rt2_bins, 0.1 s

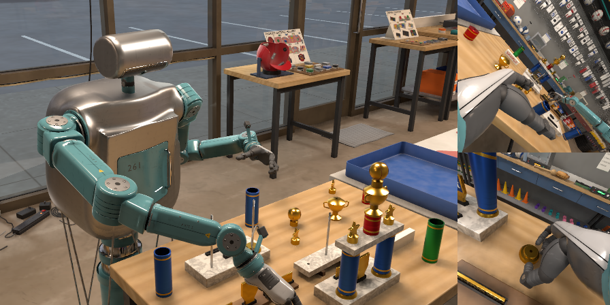R 733 -91 19, 7 37 -93, 98 -20 0, 30, tips 16 16 107, 16 78 108, 6 43 74. L 323 328 149, 25 -97 3, -96 -24 14, 96, tips 15 12 123, 21 -106 124, 4 -106 125. Base. Camera 1222 -909 781, -59 72 -36, 77 64 1

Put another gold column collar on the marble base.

0 128 128 128 128 128 128 176 128 128 128 128 128 128 128 128 128 128 128 128 128 128 128 0 128 128 128 128 128 128 128 128 128 128 128 128
